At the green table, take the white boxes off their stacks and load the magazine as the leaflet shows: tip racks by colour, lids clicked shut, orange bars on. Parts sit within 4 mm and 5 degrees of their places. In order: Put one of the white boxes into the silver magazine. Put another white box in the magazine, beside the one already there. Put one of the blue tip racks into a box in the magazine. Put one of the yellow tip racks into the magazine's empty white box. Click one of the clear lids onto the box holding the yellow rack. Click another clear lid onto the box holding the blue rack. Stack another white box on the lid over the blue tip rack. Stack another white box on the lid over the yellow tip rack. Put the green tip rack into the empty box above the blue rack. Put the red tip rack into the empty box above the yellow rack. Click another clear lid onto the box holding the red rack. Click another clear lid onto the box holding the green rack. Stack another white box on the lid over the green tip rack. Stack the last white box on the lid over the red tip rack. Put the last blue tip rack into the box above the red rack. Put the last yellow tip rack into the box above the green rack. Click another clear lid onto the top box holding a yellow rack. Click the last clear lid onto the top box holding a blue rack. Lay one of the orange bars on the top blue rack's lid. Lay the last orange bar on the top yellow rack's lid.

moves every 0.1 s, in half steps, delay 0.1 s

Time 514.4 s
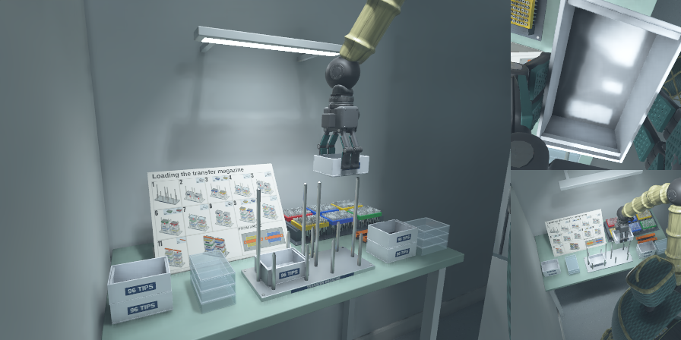C511 R560529441501600500540500408081e614373397

hold
R500510500
R501522498
R501534498
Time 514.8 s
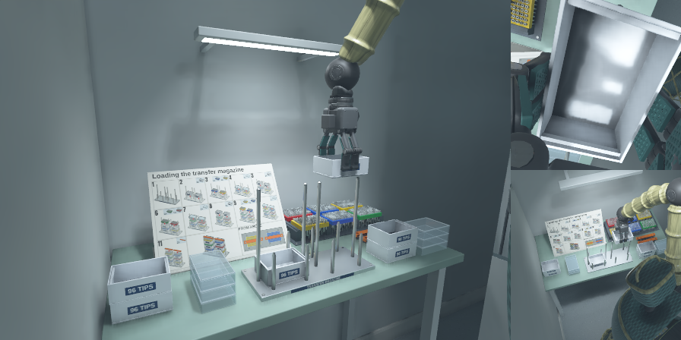C511 R560531441501600500540500408081e612374398

R500544500
R500560500
R502576501
R502590501
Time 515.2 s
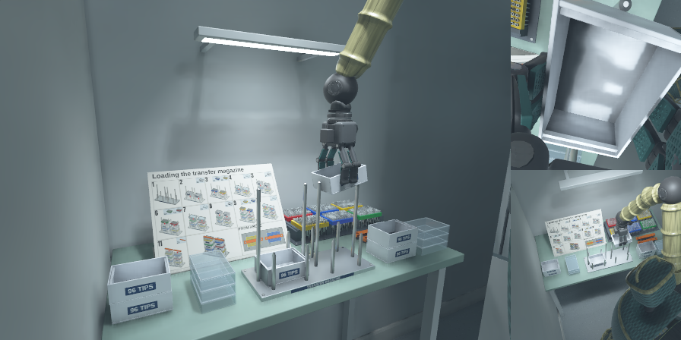C511 R560542441502600501540500408082e603379404

R500598500
R500608500
R503630499
R498504508499500502500 B500500500
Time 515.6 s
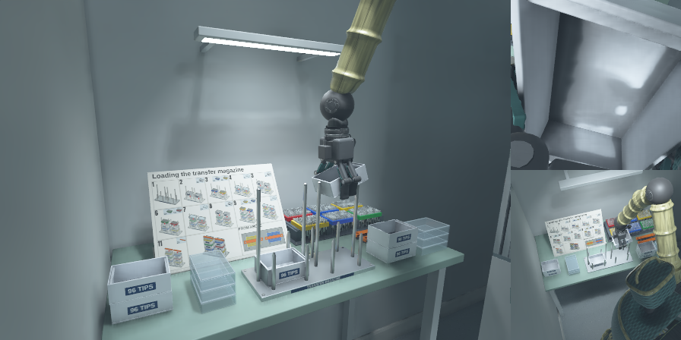C511 R559549441505600503540501408092e593383406

hold
hold
hold
hold
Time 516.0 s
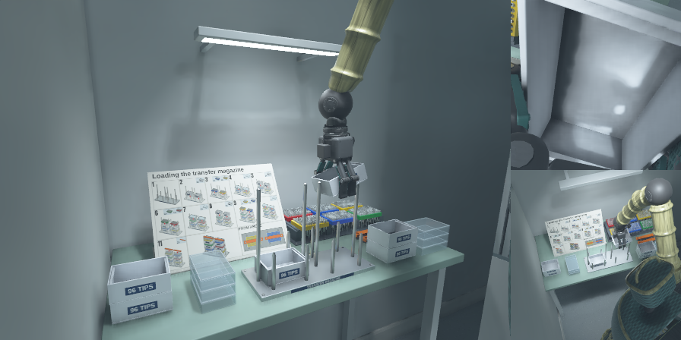C511 R559548441506600504540501408085e592382403

R501510503
R501508503
R499506502
R500504500
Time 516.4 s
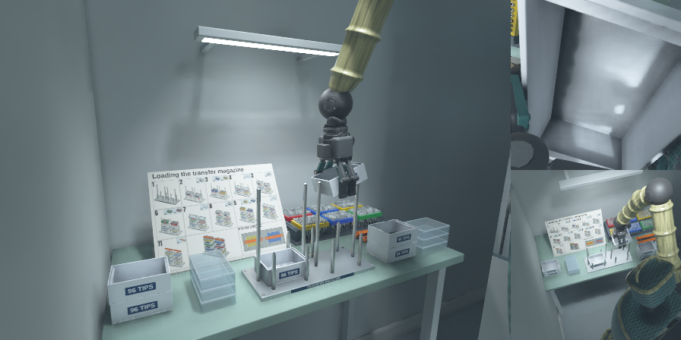C511 R559548441506600504540501408085e593382403

R500502500
hold
R500500500
R501500498
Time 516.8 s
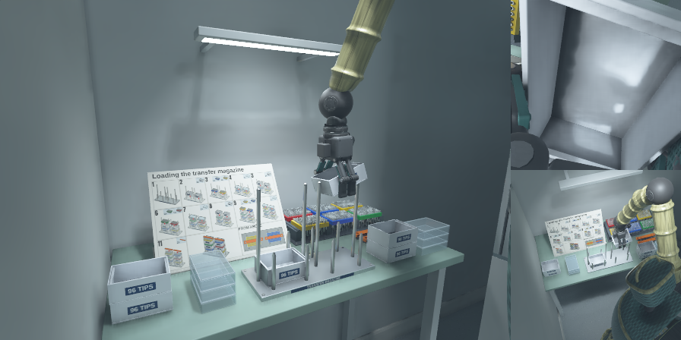C511 R559548441506600503541501409084e594382404

R501498498
R501492498
R501482498
R501468498
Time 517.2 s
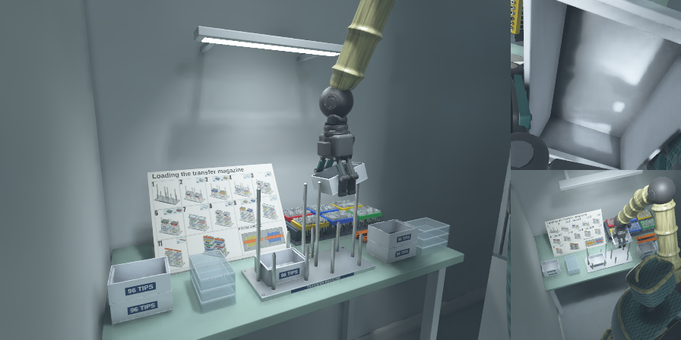C511 R559546441505600503540501408082e596381403

R500458500
R500446500
R500442500
R498452499
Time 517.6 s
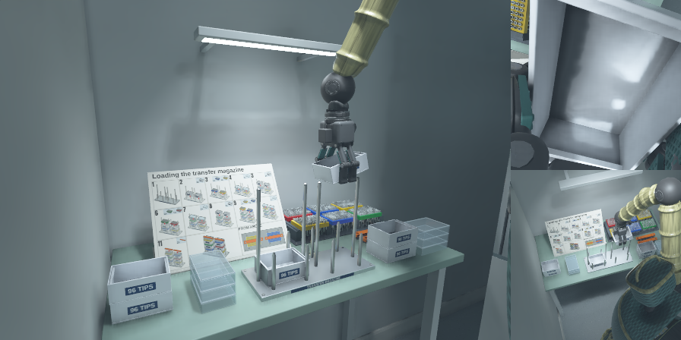C511 R559536441504600503540501408081e602377399

R498470499
R500488500
hold
hold
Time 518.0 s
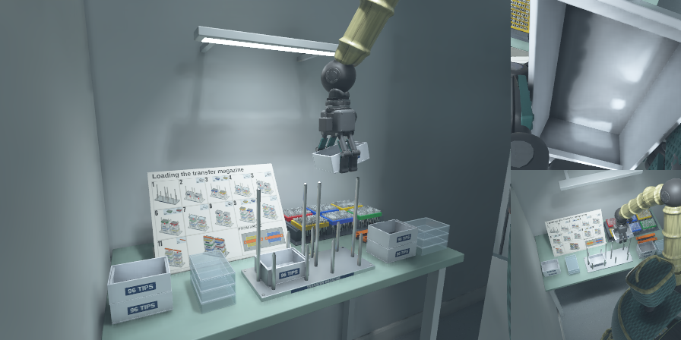C511 R559531441505600503540501408081e607374395

hold
R498486499
R503474502499500502500
R528466507498500508500
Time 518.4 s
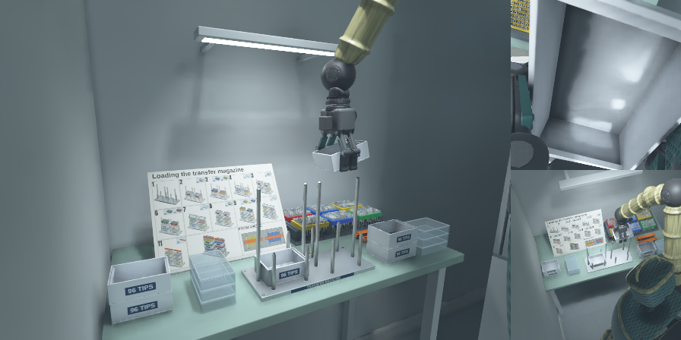C511 R559529442504600503540501408081e608373395

R558466516495500513500
R588478524494500515500
R601496530495500513500
R601514530496500511500e583506512
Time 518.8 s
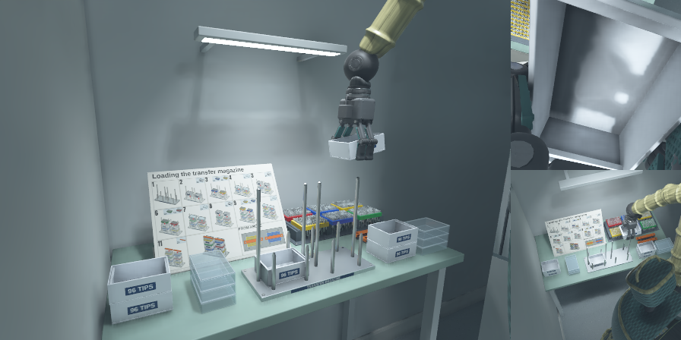C511 R576524447493600498540501408081e638373399

R597526528495500509500e530498501
R593538528496500507500e520506514
R589552527498500508500e534522537
R581572525497500510500e547538558
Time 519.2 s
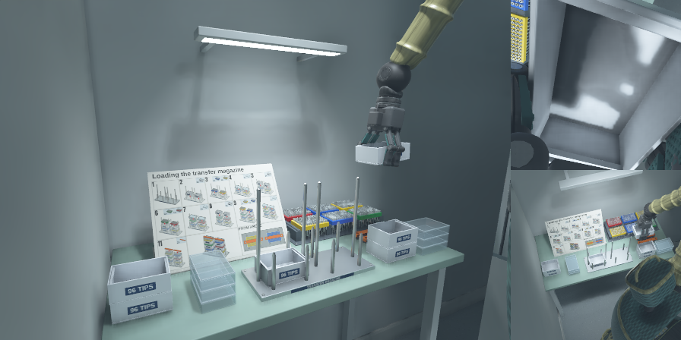C511 R596532453485599495540501408081e647376403

R568588519497500510500e553554576
R544598512496502507500e541564587
R524602507498502503500
R510606503501500503500
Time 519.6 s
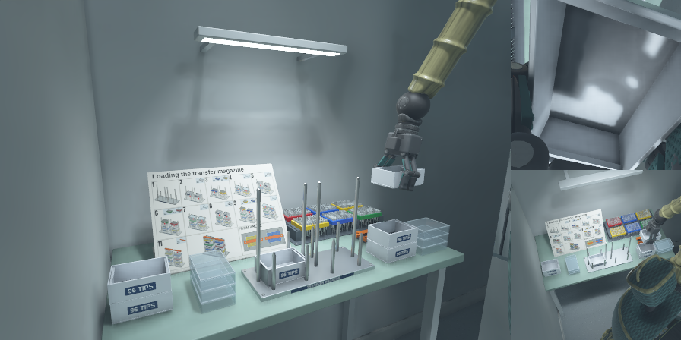C511 R607552456479597491540501408081e657389422

R503606499
R501592498
R498572499
R497548498
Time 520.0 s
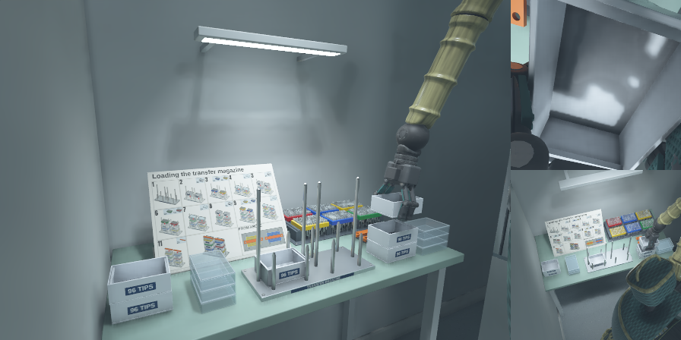C511 R607573456478597492540501408081e654403438

R499530497
R501520498
R501516498
R498510499
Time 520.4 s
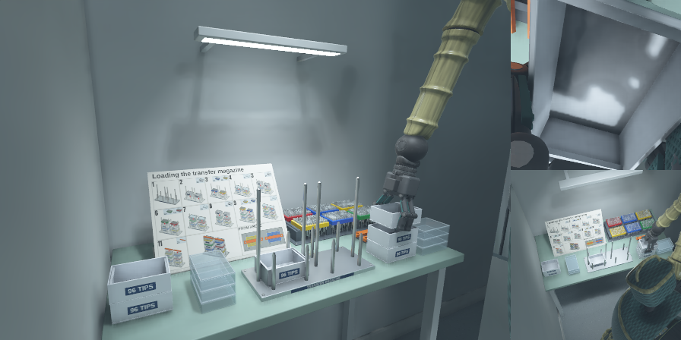C511 R607578456478597492540502408081e653408442

R499504497500500500514
R499502497500500500507
hold
hold
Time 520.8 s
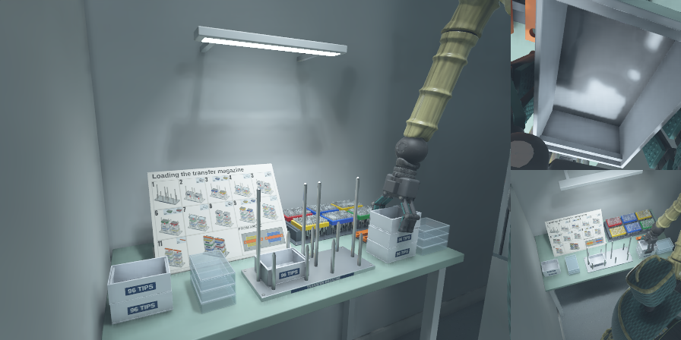C511 R607579456478597492540502408088e652408443

R498498499
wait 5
R498498499
hold
hold
hold
R498488499
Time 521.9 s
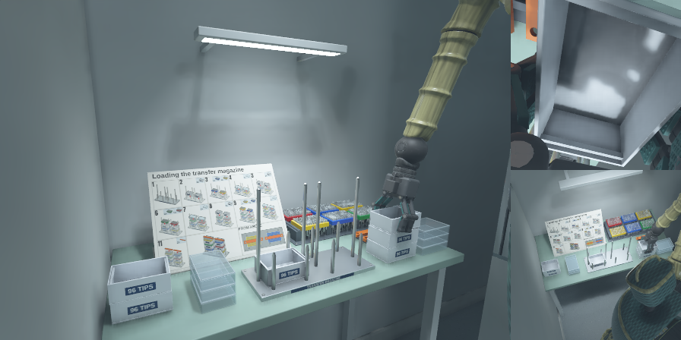C511 R607579456478597492540502408088e652408442

R498472499
R501450498
R501434498500500500510
R499438497500500496500
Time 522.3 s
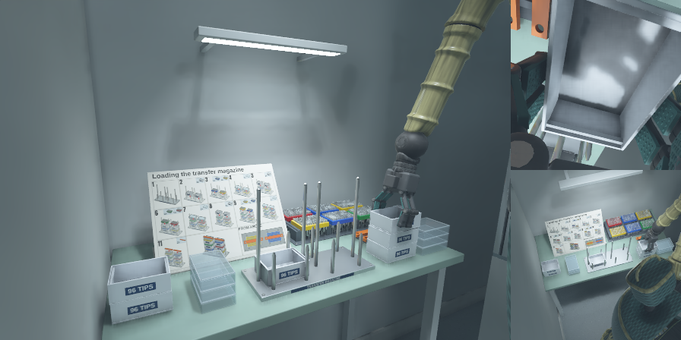C511 R607571456478597492540502408088e655401435

R500452500502500492500
R501466503506500482500
R505472503509500473500
R503484502509500473500
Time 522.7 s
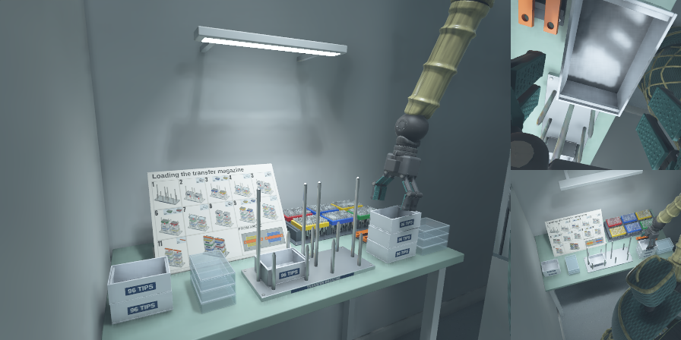C511 R608561457487599496540501408098e638390426

R500494500507500481500
R503500499504500489500
hold
hold
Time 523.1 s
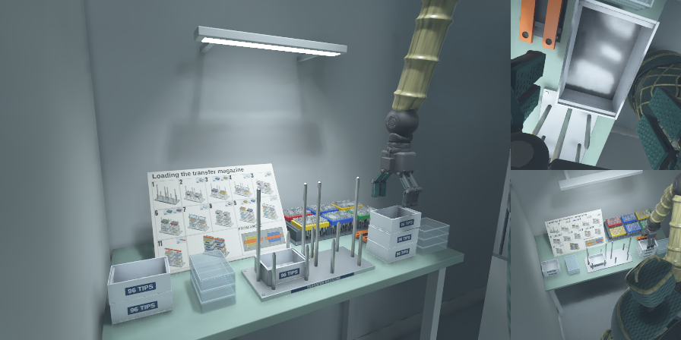C511 R608560456499600500540500408098e624388423

hold
R499508497
R501518498
R504534500
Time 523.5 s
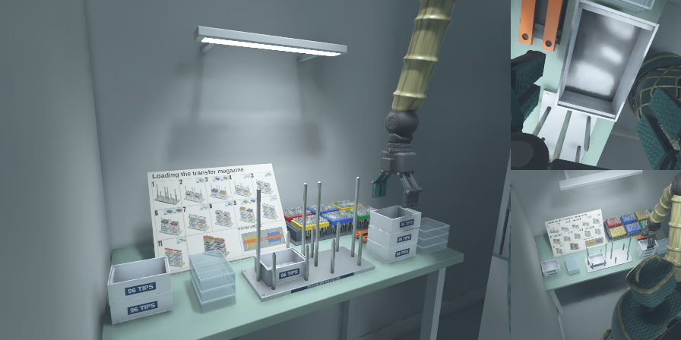C511 R608561456500600500540500408098e622389425

R504546500501500498500
R503548499
R500542500
R500530500
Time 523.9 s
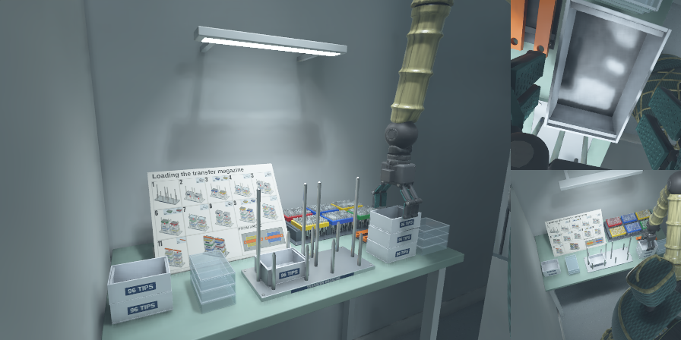C511 R609571457501600501540500408098e617397433

R500518500
R501508498
hold
hold
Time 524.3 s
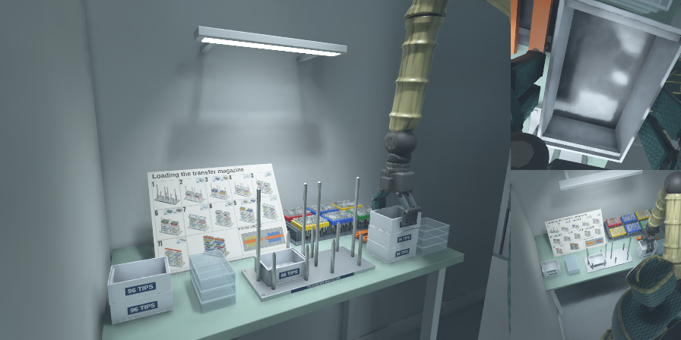C511 R609575457501600501540500408098e616399435

R500498500500500500471
hold
hold
hold
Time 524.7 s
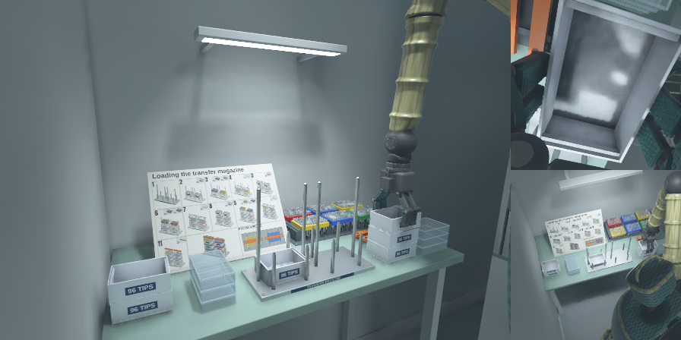C511 R609574457501600501540500408082e617399435

hold
hold
R498490499
R498474499
R499448497
